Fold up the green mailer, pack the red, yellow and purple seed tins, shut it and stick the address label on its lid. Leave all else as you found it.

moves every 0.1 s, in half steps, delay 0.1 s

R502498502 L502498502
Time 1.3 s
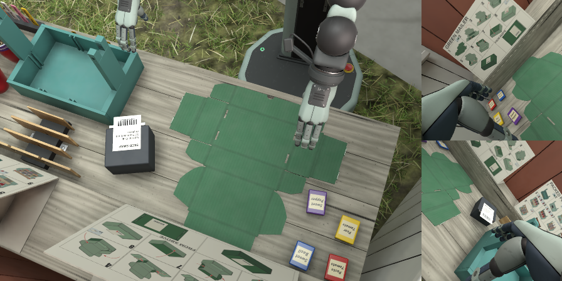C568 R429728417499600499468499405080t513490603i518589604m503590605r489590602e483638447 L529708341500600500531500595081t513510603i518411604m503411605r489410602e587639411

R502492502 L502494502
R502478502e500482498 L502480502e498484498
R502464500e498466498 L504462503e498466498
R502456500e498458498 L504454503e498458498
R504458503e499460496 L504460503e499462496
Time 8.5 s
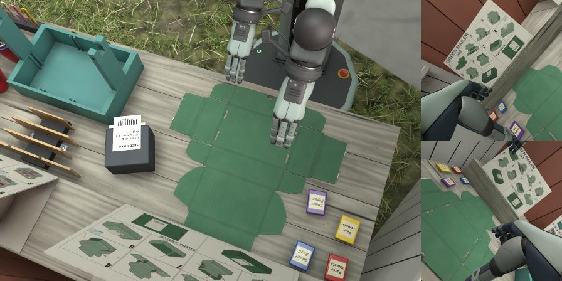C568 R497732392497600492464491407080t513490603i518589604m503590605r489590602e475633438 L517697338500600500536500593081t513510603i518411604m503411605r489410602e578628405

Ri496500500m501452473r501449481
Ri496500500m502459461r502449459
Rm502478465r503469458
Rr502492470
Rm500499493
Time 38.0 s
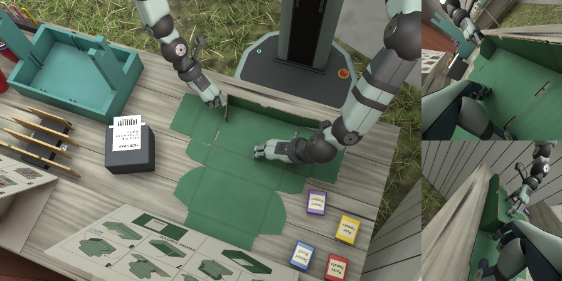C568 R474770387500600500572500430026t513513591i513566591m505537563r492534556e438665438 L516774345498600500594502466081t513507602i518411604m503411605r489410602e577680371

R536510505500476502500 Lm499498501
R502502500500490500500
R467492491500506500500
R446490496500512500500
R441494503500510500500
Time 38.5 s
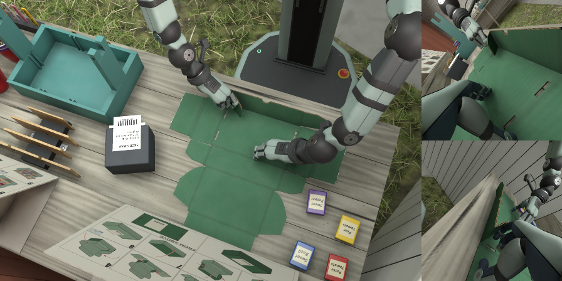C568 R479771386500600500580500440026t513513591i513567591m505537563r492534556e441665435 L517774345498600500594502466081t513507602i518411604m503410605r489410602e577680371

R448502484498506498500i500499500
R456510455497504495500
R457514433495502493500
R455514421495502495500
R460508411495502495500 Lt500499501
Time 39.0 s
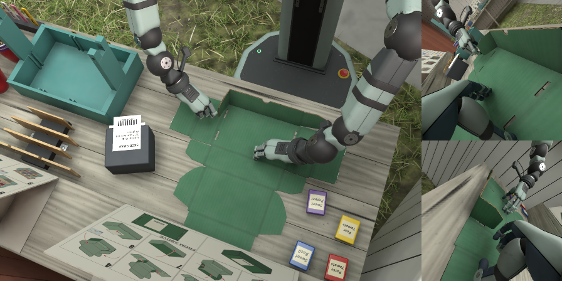C568 R466771380503600498576497435026t513513591i513567591m505537563r492534556e437670436 L517774345497600500594502466081t513507602i518411604m503411605r489410602e577680371

R469504409493502493500
R476506418493502493500
R482510431495502495500
R491520452495502495500
R498526473493502495500 Lm499497500
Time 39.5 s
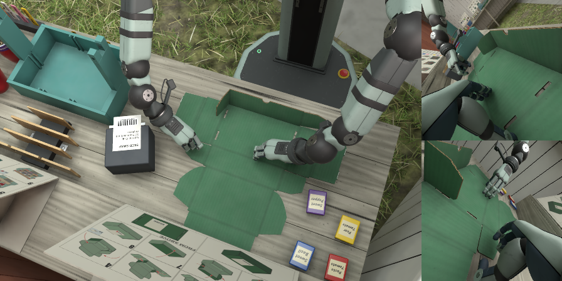C568 R457774355509599493575488435026t513513591i513566591m505537563r492534556e441686428 L516774345498600500594502466081t513507603i518411604m504411606r489410602e577680371

R514520484
R530506486
R527506492
Rt501500500 Lm499497500
R510508497500500498500
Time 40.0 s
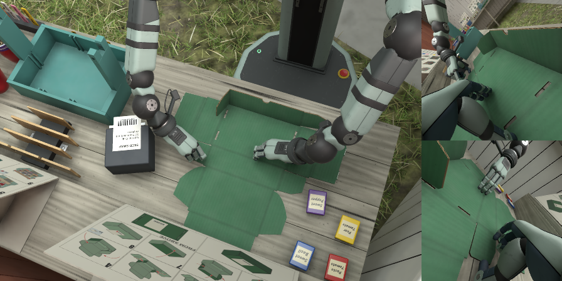C568 R460776350511599489574485434028t512511591i513566591m505537563r492534556e443692426 L516774345498600499594502466081t513507603i518411604m503411605r489410602e576680371

Lt500499500
Lm499496500
Rt502503500
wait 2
Rt502504499 Lm499496501
hold
Lt501499500
Rt502504499
Rt502504499
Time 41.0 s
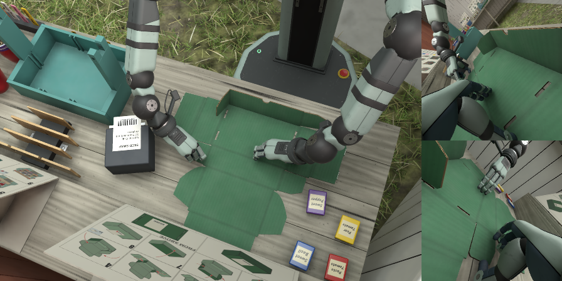C568 R460776350511599490574485434028t513511591i513566591m505537563r492534556e443692426 L516774345498600499594502466081t513507603i518411604m503411605r489410602e577680371

Rt502505499 Lm499495500
hold
R512504498
R512492498
R514476498
R519462495t503505498 Lm498495500
R525458492
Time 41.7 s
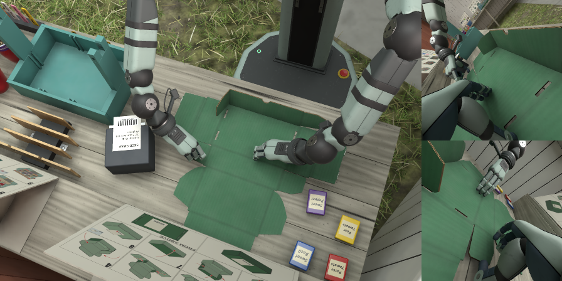C568 R460775350511599490574485434028t512511591i513566591m505537563r492534556e443690426 L516774344498600500594502466081t514507603i518411604m504411605r489410602e577680371

R532462491t503506498
R538468487
R542478486e509486495
R544488486
R542498486 Lt501500500
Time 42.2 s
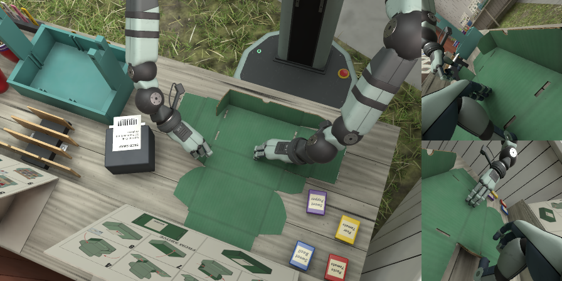C568 R466763347511599489574484434024t514515590i513566591m505537563r492534556e444682426 L517774345498600499594502466081t513507603i518411604m503410605r489410602e577680371

R542508486t501501500
R540518488
R538524487t499497501
R537518485t498496502
R536514487 Lt501500500
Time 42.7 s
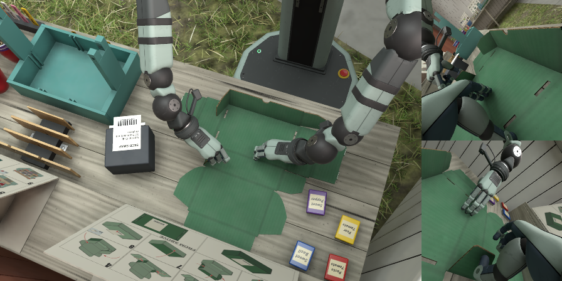C568 R477765343512599490574485434023t515516589i513566591m505537563r492534556e449683422 L517774344498600500594502466081t513506603i518411604m504410605r489410602e577680371

R536524489t498497501
R534530489
R519520493t499498500
R507506497
hold
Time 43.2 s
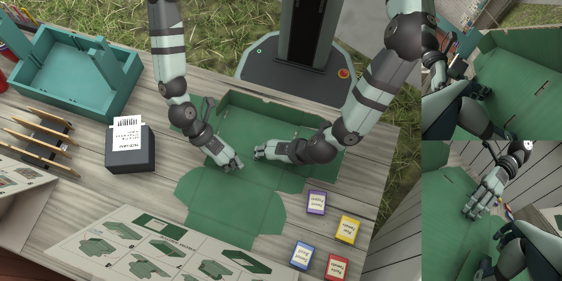C568 R485770340512599490574484434027t513512591i513566591m505537563r492534556e454687418 L517774344498600500594502466081t513506602i518411604m504410605r489410602e577680371

hold
Lm498497499
hold
Rt501500500
Lm498498500
Lm498498501
hold
Rt500501500
Lm499499501
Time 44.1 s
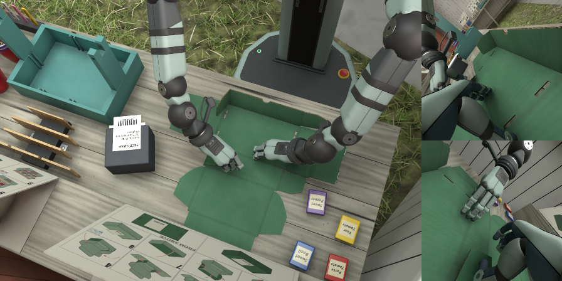C568 R485770340512599489574484434027t513512591i513566591m505537563r492534556e454687418 L516774345499600499594501466081t513507602i518411604m503409604r489410602e576680371

Lm499499501
hold
hold
Lm499500501
hold
hold
Rt501500500
Lm499501502
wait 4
Lt500499500
Rt500501500 Lm500501501
hold
Lm500502501
hold
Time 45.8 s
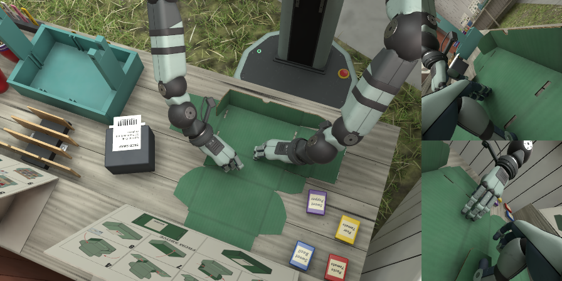C568 R485770340512599489574484434026t513513590i513566591m505537563r492534556e454687418 L516774344497600500594502466081t513507602i518411604m503409605r489410602e577680371

hold
Rt499500500 Lm499502501
hold
hold
Lm499503501
hold
hold
Rt500499501
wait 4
Rt501500500 Lm500504501
hold
Rt501500499
hold
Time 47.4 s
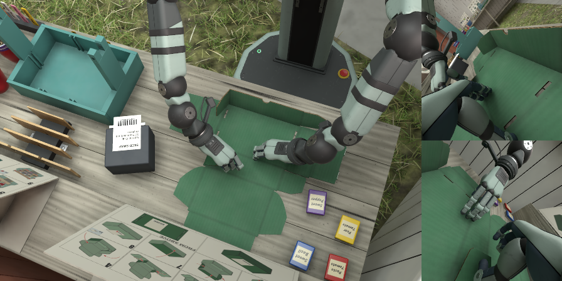C568 R485770340512599489574484434027t513512591i513566591m505537563r492534556e454687418 L516774345498600499594502466081t513508602i518411604m503410605r489410602e576680371

hold
hold
Lm500504502
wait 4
Rt501500500 Lm499505502
hold
Rt502500500
hold
hold
Rt501500500
Lm500505502
hold
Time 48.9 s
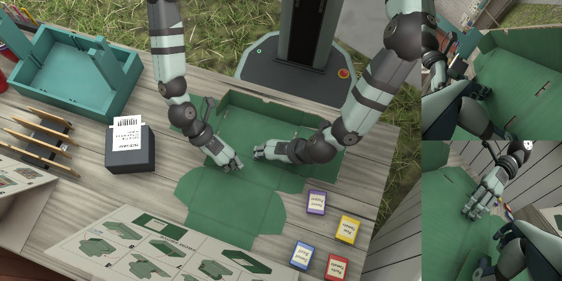C568 R485770340512599489574484434027t516512590i513566591m505537563r492534556e454687418 L516774345498600499594502466081t513508602i518411604m503410605r489410602e577680371

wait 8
Lm500506502
hold
hold
hold
R489488504 Lm499506502
R478476511
R459472518
R448474523500502500500t498500500
R454464522500514500500
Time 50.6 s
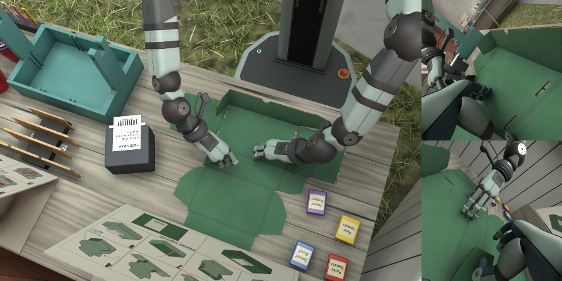C568 R481767342512599489574484434027t516512590i513566591m505537563r492534556e450683421 L516774345497600500594502466081t513508602i518411604m503410605r489410602e577680371

R469454520500526500500t498500500
R469448530500532500500
R463452545500532500500t499500500
R459468561500532500500e458454565
R457486571502532500500 Lm500506502
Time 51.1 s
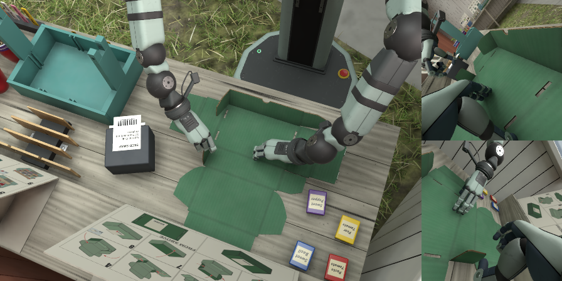C568 R469754351509599486557484419027t514512590i513566591m505537563r492534556e442669432 L516774345497600500594502466081t513508602i518411604m503410605r489410602e577680371

R457504575502532500500
R457518571500532500500
R455534562500528500500
R454548554502524500500
R455558542502516500500
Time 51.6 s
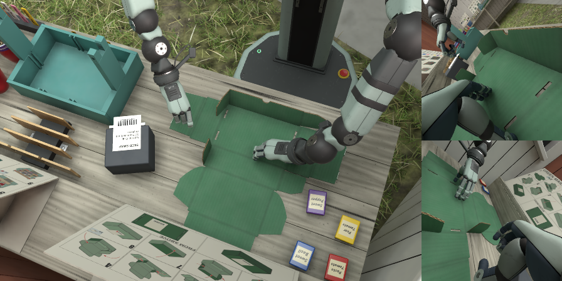C568 R456756369505599484531484406027t513512590i513566591m505537563r492534556e431664448 L516774345497600500594502466081t513508602i518411604m503410605r489410602e577680371

R461562533 Lt499499500
R468560524500500500500
R477554517 Lm500505501
R489544508
R500536502
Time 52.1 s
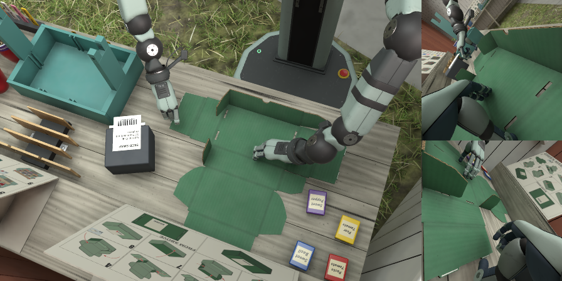C568 R446772378504599485524484404027t513512590i513566591m505537563r492534556e427674451 L516774345497600500594503466081t513508602i518411604m503411605r489410602e577680371

R519520493
R532506487
R525504492t502500500
R515504494 Lt500498501m500504502
Rt505501500
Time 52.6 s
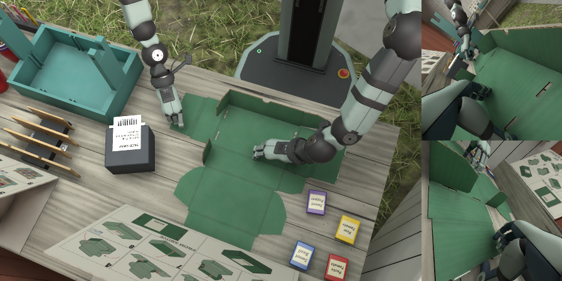C568 R449777377503599485524485404027t509511590i513566591m505537563r492534556e428677448 L516774345497600499594502466081t513508602i518411604m503411605r489410602e576681371

Rt506502500
hold
R511504496t507502500 Lm501502502
Rt509502500
Rt510503500
Lt500499500
Rt510503500 Lm500502501
Rt511504499
hold
Rt511504499 Lm500501501
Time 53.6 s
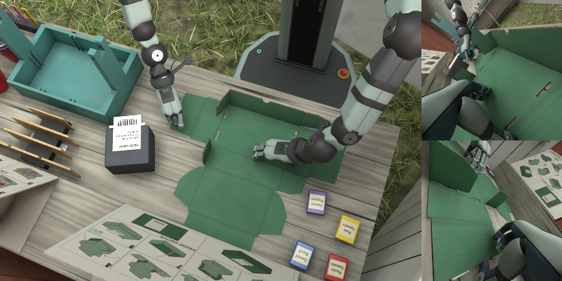C568 R449777377503599485525485404028t510511591i513566591m505537563r492534556e428677447 L516774345497600499594502466081t513508602i518411604m503411605r489410602e577681371

Rt511504499
R515500496t511504499
R513486496e494498511 Lm500500501
R508470497t509504499e496486514
R513456494t507504499e500474512 Lm499499501
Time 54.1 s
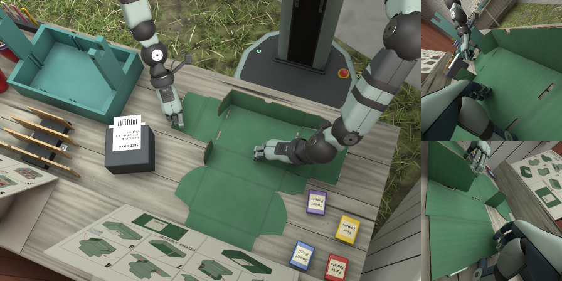C568 R449775377503599485525485404027t516512591i513566591m505537563r492534556e427677448 L516774344497600500594502466081t513508602i518411604m504412605r489410602e577680371

R519452493t505504499
R528446490 Lm499498501
R532444489t503504499
R541442484t502503499 Lt501499500
R547446481t501502500 Lm499497501
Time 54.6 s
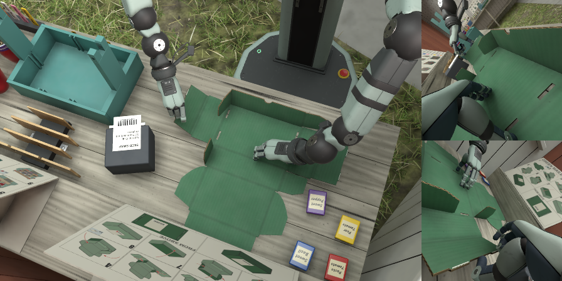C568 R453762375504599485525484404025t518514590i513566591m505537563r492534556e428668451 L516774344497600499594502466081t513507602i518411604m504412605r489410602e577680371

R554452478t500502500
R558460478t499501500
R562470475t498501500 Lm499497501
R567480473t498500501
R567490473t498500501 Lm499496501
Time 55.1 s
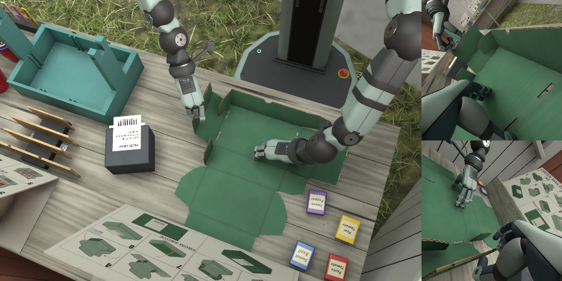C568 R468751369504599485524484404024t516514590i513566591m505537563r492534556e435659446 L516774344497600499594502466081t513507602i518411604m504411605r489410602e577680371

R564498475t499499501
R558506476t499499500 L503518505
R550510479e528510462 Lm499496500
R530506488
hold
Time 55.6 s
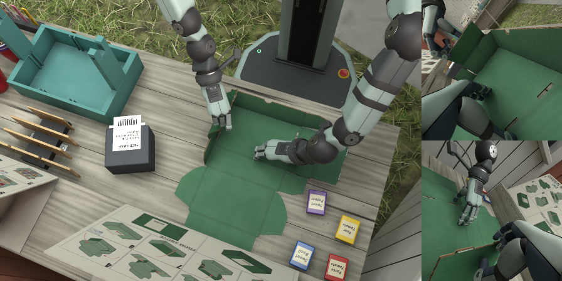C568 R484751363504599485524484404026t513513590i513566591m505537563r492534556e445658435 L517774344497600500594503466081t513507602i518411604m504411606r489410602e577680371

Rt500499501 Lt501500500m499496500
R498502502
Rm500500499 Lm499495500
hold
Lt502500500
hold
Lm498495499
Rt501500499m500499500
hold
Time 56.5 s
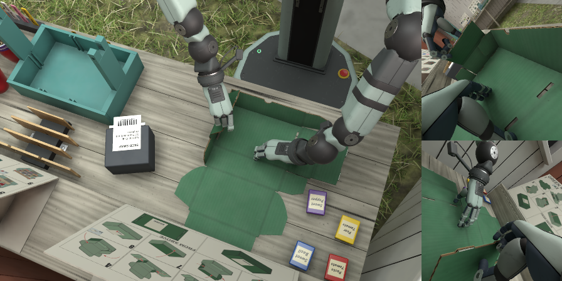C568 R484751363504599485524484404027t513512591i513566591m505537562r492534556e445658434 L517774344497600499594502466081t513507602i518411604m504410605r489410602e577680371

hold
hold
Lm499498501
Rt501500500
hold
Lm499499501
hold
Lm500499501
hold
Lm500500501
Rt500500501
hold
Rm500501500
Rt499500500 Lm500501501
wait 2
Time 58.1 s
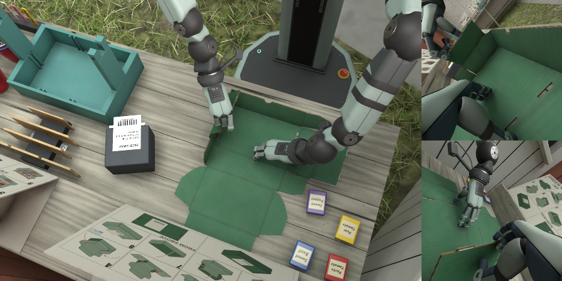C568 R484751363504599485524484404027t514512591i513566591m505537562r492534556e445658434 L516774344498600499594502466081t513507602i518411604m503409605r489410602e577680371

hold
R472494510 Lm499502501
R450486521500498500500
R466474525502484500500
R497464522504470503500m499499500 L505512505501498496500
R519454519503464505500 L507488505501490496500m500502502
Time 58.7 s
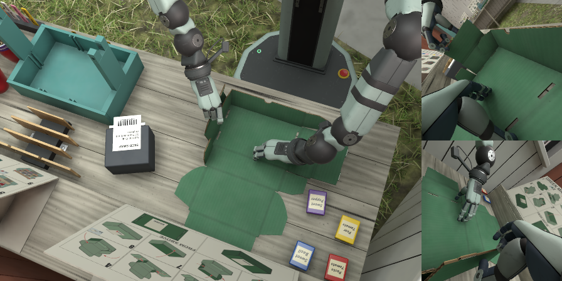C568 R478748367504599485529485406027t513512591i513566591m505537562r492534556e441656441 L516774344498600499594502466081t514508602i518411604m503410605r489410602e577680371

R532452515505464505500m500499500 L512458504501482496500m500502502
R545468496506464503500 L521428505500480498500t499502502m500501501e535432509
R556492476504464503500m501500500 L536416515500480498500t498503501m500500499
R558518464504462503500 L551428522500478500500t498503501
R550534461504462503500 L563446525500478500500
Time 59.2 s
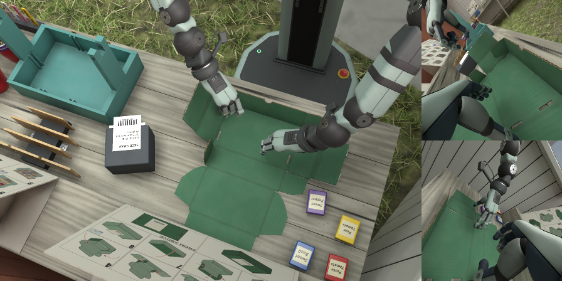C568 R489740366505600491562490423026t513512591i513566591m505536562r492534556e445651440 L522759347499600499598500482081t513510603i518411604m503411606r489410602e584666373

R533544468504464503500 L559458525500480500500
R517550480504464503500 L547468523500482498500
R506548489504464503500 L526482516502488498500
R501540494503466505500
R501524496502480502500 L502500502500500500500
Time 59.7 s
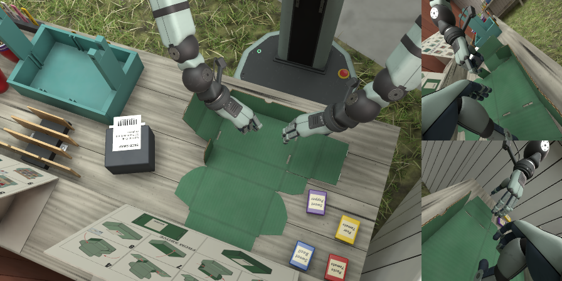C568 R495753359504600498586496448026t513512591i513566591m505536562r492534556e453662426 L534751352500600500600500498081t513510603i518411604m503411605r489410602e597652379

R500508500
L500498502
hold
hold
hold
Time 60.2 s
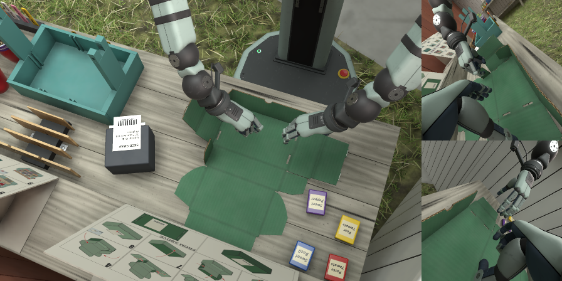C568 R495755359503600498588496453026t513512591i513566591m505536562r492534556e454664423 L534751352500600500600500497081t513510603i518411604m503411605r489410602e597652379

hold
L500500502
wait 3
Rt501499503i500503504m500500503
Rt501493510i501510511m499504519
Rt502485513i503517513m498524537
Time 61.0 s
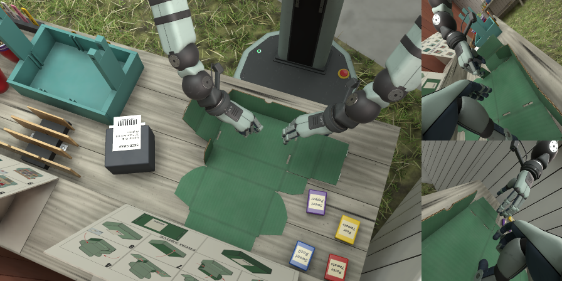C568 R495755359503600498588496453027t513512591i513567592m505536563r492534556e454664423 L534751351500600500600500497081t513510603i518411604m503411605r489410602e597652379

Rt499480510i505517509m499544538
Rt499484503i505509503m499545524
Rt499491500i504503501m502534508
Ri503502499m502517500
hold
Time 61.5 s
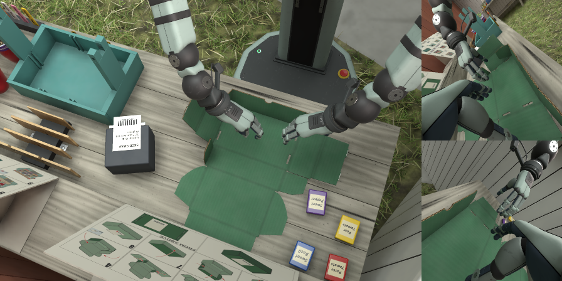C568 R495755359503600498588496453080t513490603i519587605m504585606r492534556e454664423 L534751351500600500600500497081t513510603i518411604m503411605r489410602e597652379

hold
Rm500501500
hold
Li499500500m500505500r500501500
Li498500500m500525496r500517501
Li496500500m501545479r501544490
Li496500500m502545465r502554465
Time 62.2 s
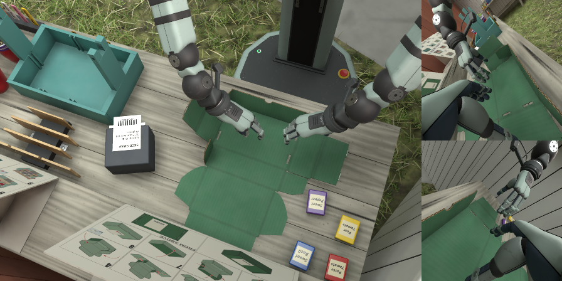C568 R495755359503600498588496453080t513490603i520585606m505590605r492534556e454664423 L534751351500600500600500497081t513510603i517411604m503418605r489413603e597652379

Lm503528463r502539456
hold
Lm500502489r501501483
Lr500500493
Lm500500498r500499496
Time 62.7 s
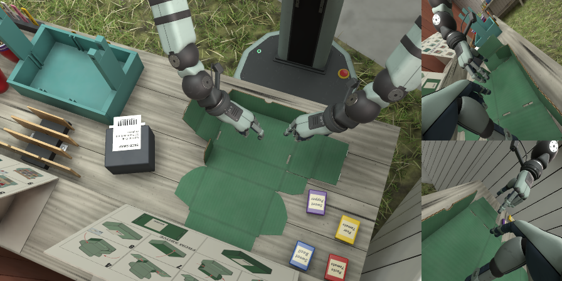C568 R495755359503600498588496453080t513490603i520585606m505590605r492534556e454665423 L534751351500600500600500497060t513510603i513412604m505463564r492467558e597652379

hold
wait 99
R500502502 L503500505t500498501i500501500
R502520502 L514500514500494500500t500492501i500504501
R504542501 L526500526500486500500t500489497i500507499
R506558501 L537502536500484500500t500489494i499508494
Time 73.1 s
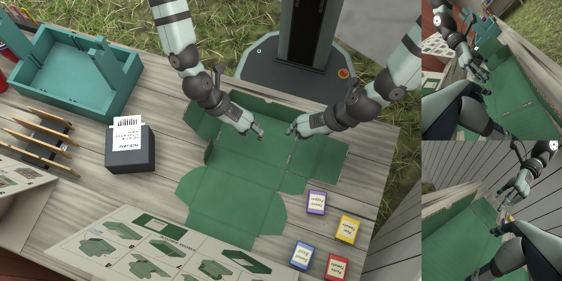C568 R495757358503600498588496453080t513490603i520585606m505590605r492534556e454666423 L535752353500600500600500499057t513509604i513416605m505463563r492466555e598652380

R506566503 L543502541500484500500t500492494i499509490
R504560503e500556484 L546504543500484500500i500508487
R504550501 L548506547500486498500i501508491
R502540500 L550508548500486498500i500503495
R502530502 L548512547500484500500t498506491i500503498
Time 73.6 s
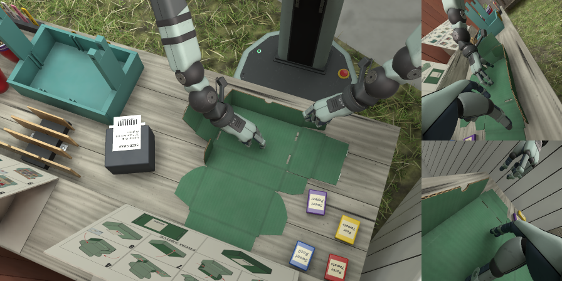C568 R496773358503600499588496453080t513490603i520585606m505590605r492534556e455678418 L547753363500600500599500514031t514490605i513430593m505463563r492466555e608648384

R499522506 L544522543500486500500t500501488
R497522506t499503501i500504499 L539536536500488500500t500497492
Ri500505498m500502501 L527550524t500496494i500501500
Ri500506498 L516556514500498498500t500496496
Rt499505502i500504499 L507556505t500497498
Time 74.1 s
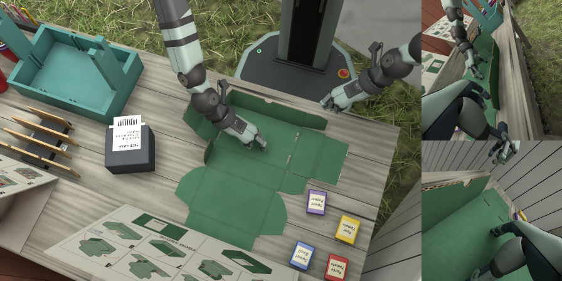C568 R497774358503600497588496453080t513487602i520586605m505588605r492534556e456680418 L558759374499600500597501525032t513492593i513433591m505463563r492466555e617653384

Ri500502499 L502552502500500500500t500496500i501505499m500500499
Rt499506502m499503501 L500546500t500499500i500501500m500501500
L499536494t500499500i500499500e500538484
Rt499506502m499504501 L499518467500506500500
Rt499506502 L499500441500512500500
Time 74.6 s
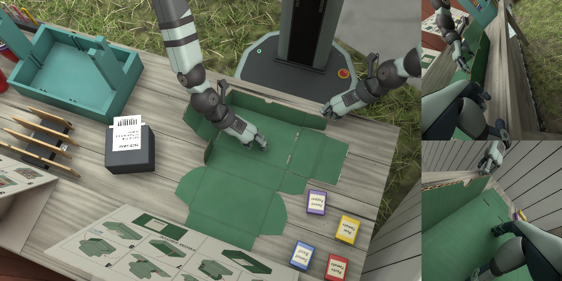C568 R497774358504600497588495453080t513487602i520589604m506588605r492534556e456680418 L559773375500600500597500525026t513488591i513436591m505464562r492466555e616665378

Rt499507502 L485490437500514500500m500499500
Rm499504500 L471486447500512500500
Rt498507502 L459484464500514500500
Rt498508502 L451482477500514500500
Rm499505500 L445486492500516500500
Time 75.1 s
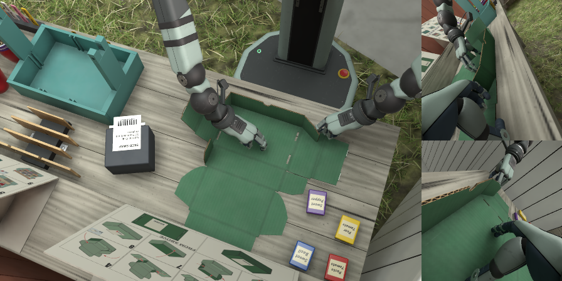C568 R497774358503600497588495453080t513488603i520590604m506589605r492534556e456680418 L554772361500600500599500513027t513488591i513434591m505463563r492466555e610664376

L445490506500518500500
Rt498509502 L451498519500520500500
L455504528500522500500
Rt498509503 L465510531500524500500
L478512527500524500500
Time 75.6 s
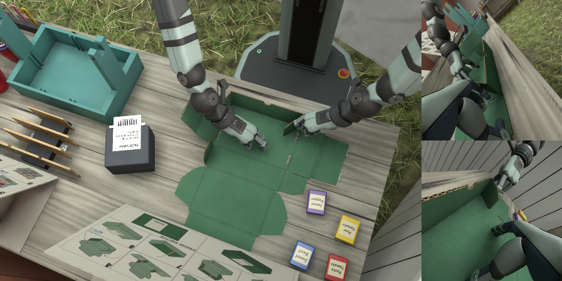C568 R497774358503600497588496453080t513488603i520590604m506589605r492534556e456680418 L541771363500600500600500496027t513488591i513434591m505463563r492466555e598663374

Rt498510503m498504500 L498502500500510500500i500500501
L518490472500494500500
L536488461500490500500
L544494462500490500500
L525502451499494504500
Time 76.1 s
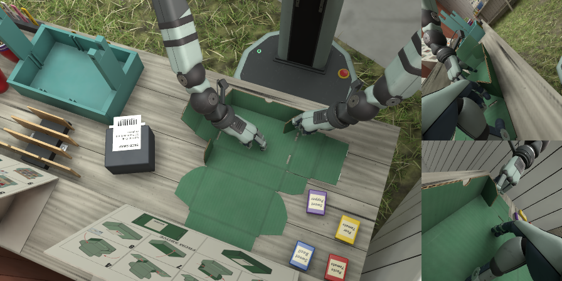C568 R497774358503600497588496453080t513489603i520590604m505590605r492534556e456680418 L542770362500600500599500490027t513488591i513434592m505463563r492466555e598663374

Rm499503500 L501510437501496506500
L485514421501498508500i500500499
L477514410501498508500
L467510410501498508500
L460506415501498508500
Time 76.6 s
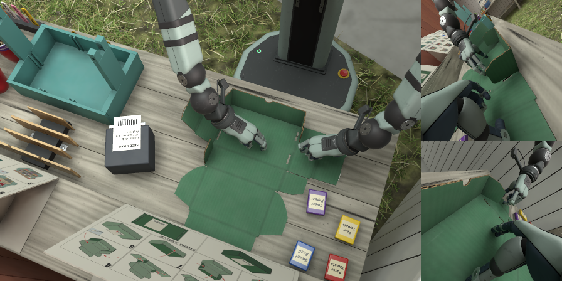C568 R497774358503600497588496453080t513489603i520590604m505591605r492534556e456680418 L543772346495600500600505494027t513488591i513434592m505463563r492466555e599673371

Rt498510503m499502501 L459506423499498508500
L463510436499498508500
Rm500502501 L474520460499498508500
Rm500501500 L485528480499496508500
L478520499499498506500
